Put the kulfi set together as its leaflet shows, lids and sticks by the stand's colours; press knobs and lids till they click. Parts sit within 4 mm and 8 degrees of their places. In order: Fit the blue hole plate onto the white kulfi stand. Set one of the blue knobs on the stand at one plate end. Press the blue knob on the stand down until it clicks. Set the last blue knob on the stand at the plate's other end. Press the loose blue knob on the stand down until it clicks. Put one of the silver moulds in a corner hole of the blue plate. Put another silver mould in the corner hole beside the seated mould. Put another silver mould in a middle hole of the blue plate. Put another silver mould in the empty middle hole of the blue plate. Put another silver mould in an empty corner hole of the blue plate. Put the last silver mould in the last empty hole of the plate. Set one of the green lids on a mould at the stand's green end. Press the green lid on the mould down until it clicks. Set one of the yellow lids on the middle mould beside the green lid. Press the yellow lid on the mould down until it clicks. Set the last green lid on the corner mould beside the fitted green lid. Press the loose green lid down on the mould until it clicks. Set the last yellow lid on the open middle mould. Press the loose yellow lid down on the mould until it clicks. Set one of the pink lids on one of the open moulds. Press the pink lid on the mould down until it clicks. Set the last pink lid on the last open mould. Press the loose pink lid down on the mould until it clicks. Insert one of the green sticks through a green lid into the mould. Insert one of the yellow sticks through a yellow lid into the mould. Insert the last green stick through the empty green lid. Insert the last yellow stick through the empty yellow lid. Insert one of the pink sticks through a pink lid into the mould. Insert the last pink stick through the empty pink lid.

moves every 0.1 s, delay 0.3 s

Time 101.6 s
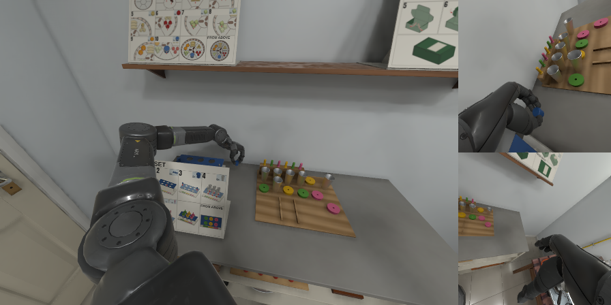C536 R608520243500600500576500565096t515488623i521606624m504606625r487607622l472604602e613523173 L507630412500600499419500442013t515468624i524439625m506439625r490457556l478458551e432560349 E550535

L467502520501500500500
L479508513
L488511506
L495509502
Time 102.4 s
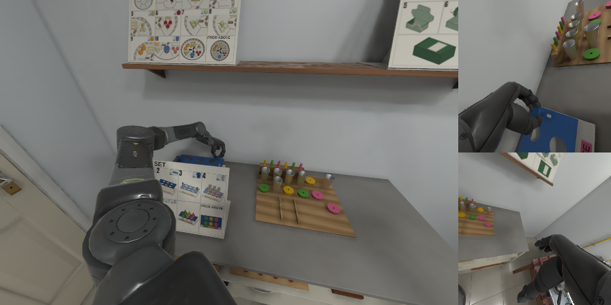C536 R608520243500600500576500565096t515488623i521606624m504606625r487607622l472604602e613524173 L484633426500600500419500442013t515468624i524439625m506439625r490457556l478458551e430562347 E550535

L500500499
hold
L501499499
hold
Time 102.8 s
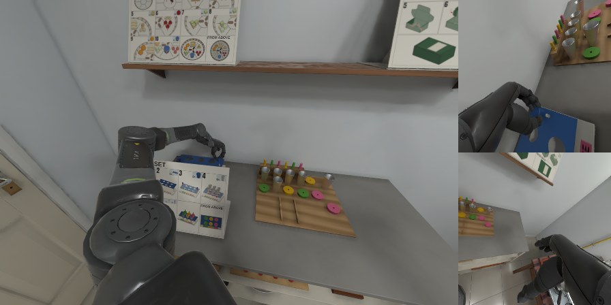C536 R608520243500600500576500565096t515488623i521606624m504606625r487607622l472604602e613524173 L484635426500600500419500442013t515468624i524439625m506439625r490457556l478458551e431563348 E550535

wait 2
Lt501488497m499506498
L501498498
L502498498
Li499506498
Lt500489497m500505498
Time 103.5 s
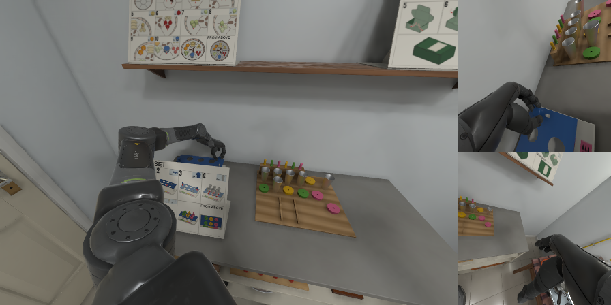C536 R608520243500600500576500565096t515488623i521606624m504606625r487607622l472604602e613524173 L484635426500600500419500442013t515468624i524439625m506439625r490457556l478458551e431563348 E550535

Lt500490497
Lt500491497i499505498
Lm501504498
L500504498e502497502
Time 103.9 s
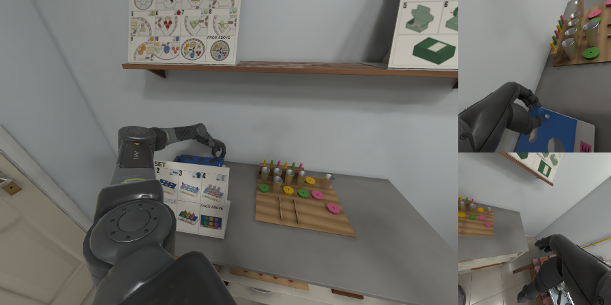C536 R608520243500600500576500565096t515488623i521606624m504606625r487607622l472604602e613524173 L484635426500600500419500442013t515468624i524439625m505439625r490457556l478458551e431563348 E550535

L500511497t501489497m500505498e503500501
L500513497t501486496i499507498m499507497e504502503
L499513497e502504500
L500510498m500507497
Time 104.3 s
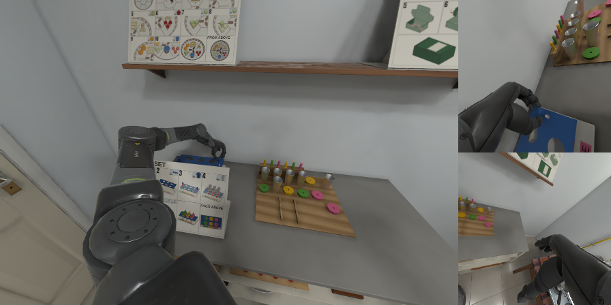C536 R608520243500600500576500565096t515488623i521606624m504606625r487607622l472604602e613524173 L484636426500600500419500442014t515468624i524440625m506439625r490457556l478458551e431562348 E550535

L500508499
L501504499
hold
hold
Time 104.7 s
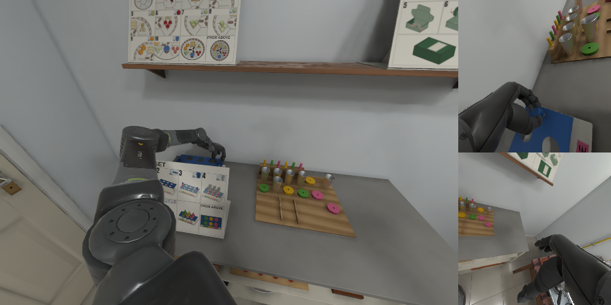C536 R608520243500600500576500565096t515488623i521606624m504606625r487607622l472604602e613523173 L484642425500600500419500442013t515467624i524440625m506439625r490457556l478458551e432564348 E550535

Lt501488496i499506498m500506498
hold
L500499499
L500502499
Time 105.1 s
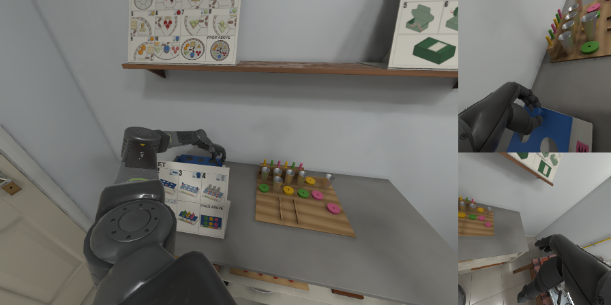C536 R608520243500600500576500565096t515488623i521606624m504606625r487607622l472604602e613523173 L484643425500600500419500442013t515468624i524440625m506439625r490457556l478458551e433564348 E550535

L500503499t501493498i499504499m500504498
L500502498t500499500i500501500m500501500
Lt500501500i500499500m500499500
Lt500501500i500498500m500498500
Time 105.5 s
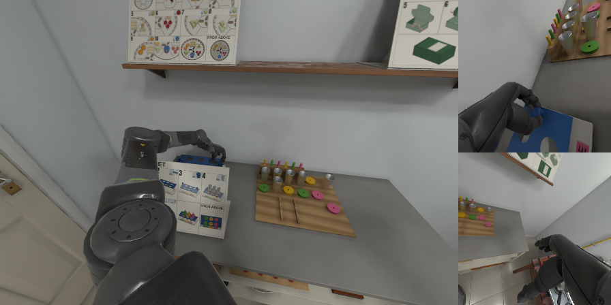C536 R608520243500600500576500565096t515488623i521606624m504606625r487607622l472604602e613523173 L484643425500600500419500442013t515468624i524440625m506439625r490457556l478458551e433564349 E550535

Lt500502500i500498500m500498500
Lt500502500i500497500m500497500
Lt500504500i500495500m500495500r500502502l500501502
Lm500495500r500501504l500501503
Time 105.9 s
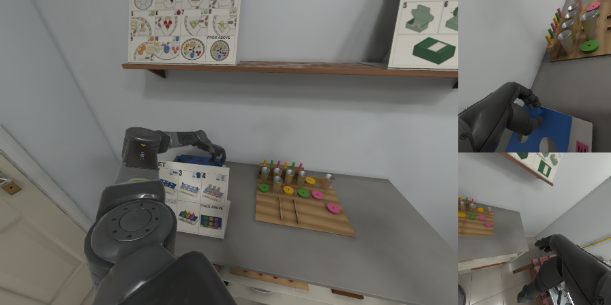C536 R608520243500600500576500565096t515488623i521606624m504606625r487607622l472604602e613523173 L484644425500600500419500442017t514469624i524438625m506437625r490457556l478458551e433565349 E550535

Lm500497500r500503504l501503504
Lt501501500i499499500m500499500r500501506l501501505
L500495500m500501500r500500504
L500488500r500500504l500500503
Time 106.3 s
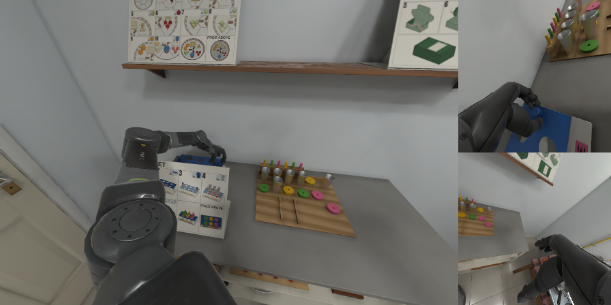C536 R608520243500600500576500565096t515488623i521606624m504606625r487607622l472604602e613523173 L484644425500600500419500442025t514473624i524433625m506432625r490458558l478459553e433565349 E550535

L500483499
L501486498r500500502l500500502
L501492499
Lr500500501
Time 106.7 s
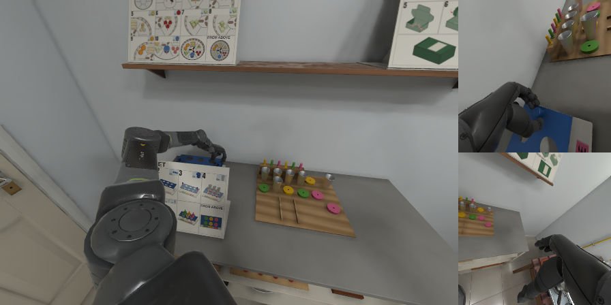C536 R608520243500600500576500565096t515488623i521606624m504606625r487607622l472604602e613523173 L484642425500600500419500442026t515474624i523432625m506432625r490459564l479461558e433564348 E550535

hold
hold
Lt500497500i500505500m500505500
Lt500496500
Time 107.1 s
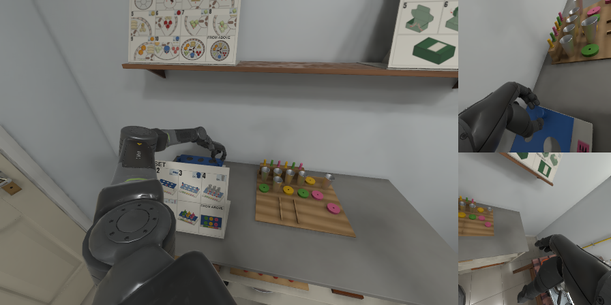C536 R608520243500600500576500565096t515488623i521606624m504606625r487607622l472604602e613523173 L484639425500600500419500441026t515474624i523432625m506432625r490459566l478461559e431563348 E550535

Li500505500m500505500
Lt500496500i500505500m500505500
Li500505500m500505500
Lt500497500i500506500m500506500
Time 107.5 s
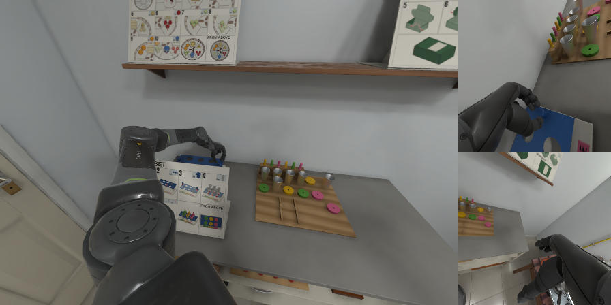C536 R608520243500600500576500565096t515488623i521606624m504606625r487607622l472604602e613523173 L484639425500600500419500442019t515471624i523437625m506437625r490460566l478461560e431563348 E550535

Lt500497501
Lt500496501
Lt500496500
hold
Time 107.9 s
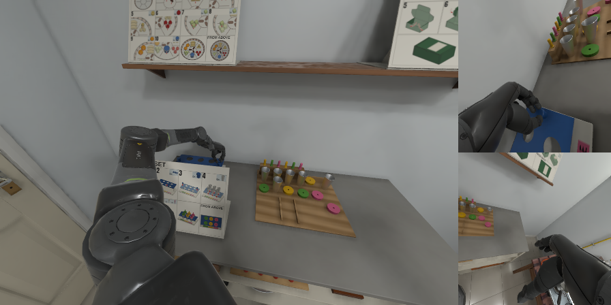C536 R608520243500600500576500565096t515488623i521606624m504606625r487607622l472604602e613523173 L484639425500600500419500442009t515467624i524443626m506443626r490460566l478461560e431563348 E550535

L501499499
L501501499
L500504499
L500508498
L500510498
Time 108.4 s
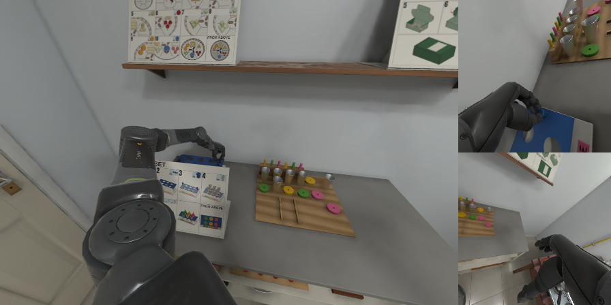C536 R608520243500600500576500565096t515488623i521606624m504606625r487607622l472604602e613523173 L484639425500600500419500442003t516463624i523444626m506444626r490460566l478461560e431563348 E550535

L500512498
L499514498m501497502
Lt499499500
L498513497m501495503
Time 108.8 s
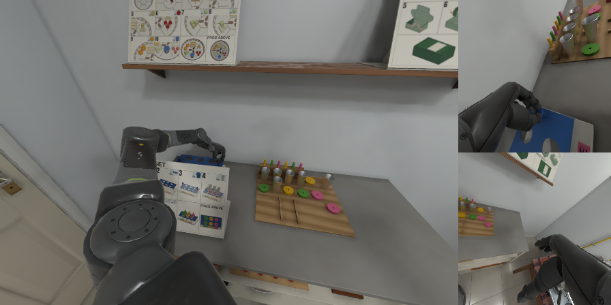C536 R608520243500600500576500565096t515488623i521606624m504606625r487607622l472604602e613523173 L484641426501600501419501441002t515463625i523444626m506447624r490460566l478461560e432564349 E550535

Lt499499500
Lm500495504
L499512497t499501500i500498500m500493504
L499502497t499502500m500492505
L499489498i500498500m501491505
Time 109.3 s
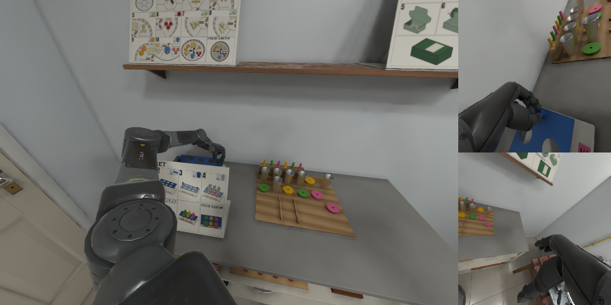C536 R608520243500600501576500565096t515488623i521606624m504606625r487607622l472604602e613524174 L484641427501600502419502441002t516462624i524444626m506446623r490460566l478461560e433565350 E550535

L504475498499499500500t499509500i500493500m501485504
L511464497500495500500t500512500i500488500m500484500
L517469493500489500500t500516500i500484500m500487498
L522481492500484500500t501517500i500483500m500488498
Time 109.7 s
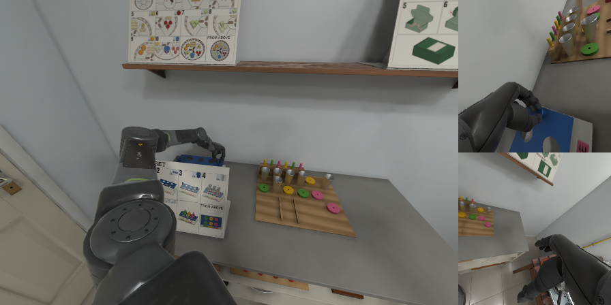C536 R608520243500600500576500565096t515488623i521606624m504606625r487607622l472604602e613523173 L484639425500600500419500441009t515464624i524442626m507439628r490460566l478461560e432564348 E550535

L525492492499481500500t500514500i500487500m500491499
L528497493499481500500t500508500
L530498493500480500500e512495508
L530498493500480500500
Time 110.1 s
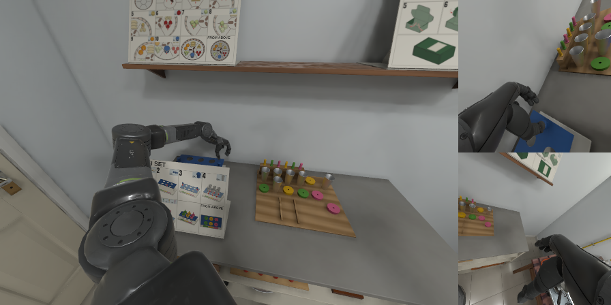C536 R608520243500600500576500565096t515488623i521606624m504606625r487607622l472604602e613524173 L491629423500600500430500429046t515483624i524423626m507421626r490460566l478461560e429560347 E550535

L530496492500480500500
L529497491500480500500
L529496492501480500500
L529497493500479500500
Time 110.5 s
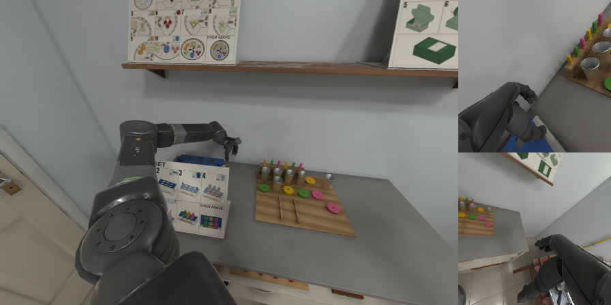C536 R608520243500600500576500565096t515488623i521606624m504606625r487607622l472604602e613523173 L503628421500600499452500412056t515488624i524418626m507417626r490460566l478461560e433559349 E550535

L529498493500480500500
L529498492500480500500
L529497491501480500500
L529497491500480500500
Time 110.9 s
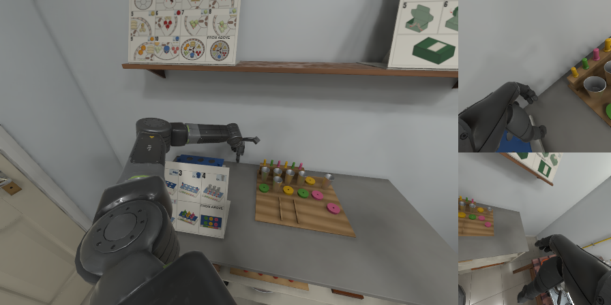C536 R608520243500600500576500565096t515488623i521606624m504606625r487607622l472604602e613523173 L515628418500600500478500402056t515489624i524418626m506417626r490460566l478461560e442559353 E550535

L529497492500480500500e540497505
L528498492500480500500
L528497493500480500500
L528498492500481500500
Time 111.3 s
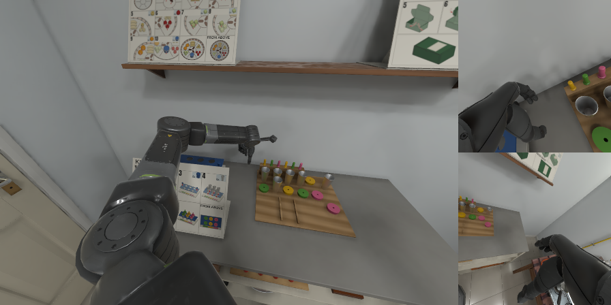C536 R608520243500600500576500565096t515488623i521606624m504606625r487607622l472604602e613523173 L526627416500600500506500400056t515489624i524418626m507417626r490460566l478461560e456559356 E550535

L527497492500481500500
L525498492500481500500
L521499493500481500500
L517501495500483500500
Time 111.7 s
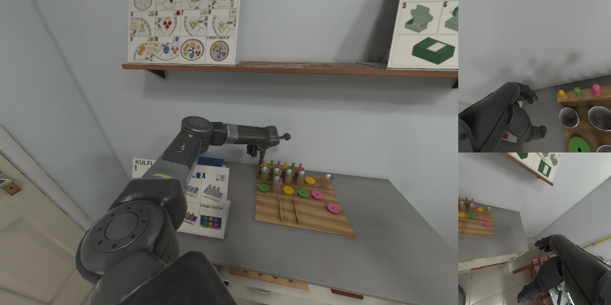C536 R608521243499600500576500565096t515488623i521606624m504606625r487607622l472604602e613524173 L538627413500600500533500406056t515489624i524418626m507417626r490460566l478461560e473559357 E550535

L514505496500489501500
L512509496
L508510497500499500500
L502508499
